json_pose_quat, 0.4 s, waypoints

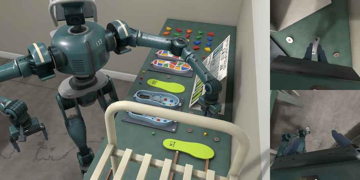R 307 -383 972, -1 0 -100, -2 -100 0, 110. L 556 425 885, 1 0 -100, 100 6 1, 17. Base. Camera 1137 -343 1850, -66 39 -65, 53 85 -2
{"right": {"position": [0.307, -0.383, 0.972], "rotation": [0.001, -1.000, 0.009, 0.006], "gripper": 0.110}, "left": {"position": [0.556, 0.425, 0.885], "rotation": [0.001, 0.687, 0.727, 0.003], "gripper": 0.017}, "base": [0.000, 0.000, 0.000]}

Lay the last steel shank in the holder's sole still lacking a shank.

{"left": {"position": [0.457, 0.316, 0.905], "rotation": [0.000, 0.833, 0.554, 0.002], "gripper": 0.011}}
